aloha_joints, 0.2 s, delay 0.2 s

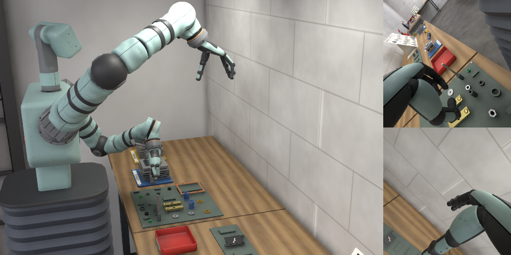R joints 130 79 -96 89 -106 95 -172, 484 -284 1464, 0 0 -100, 100 0 0, 81, tips 13 -10 103, 18 89 104, 3 90 105. L joints 21 21 -28 114 92 -108 -2, 335 49 1008, -1 -1 -100, -2 100 -1, 11, tips 14 -23 91, 14 -56 92, 5 -36 62. Torso joints 405. Base. Camera 85 -1639 1756, 22 93 -30, 97 -24 -3
[0.372, 0.373, -0.497, 1.995, 1.611, -1.884, -0.035, 0.13, 0.014, -0.023, 0.091, 0.014, -0.056, 0.092, 0.005, -0.036, 0.062, 2.267, 1.374, -1.670, 1.548, -1.845, 1.653, -3.008, 1.00, 0.013, -0.010, 0.103, 0.018, 0.089, 0.104, 0.003, 0.090, 0.105, 0.405, 0.000, 0.000, 0.000]

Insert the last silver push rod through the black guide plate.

[0.491, 0.213, -0.693, 1.862, 1.403, -1.757, 0.042, 0.14, 0.014, -0.023, 0.091, 0.014, -0.056, 0.092, 0.005, -0.036, 0.062, 2.265, 1.375, -1.670, 1.550, -1.845, 1.651, -3.006, 1.00, 0.013, -0.010, 0.103, 0.018, 0.089, 0.104, 0.003, 0.090, 0.105, 0.406, 0.000, 0.000, 0.000]
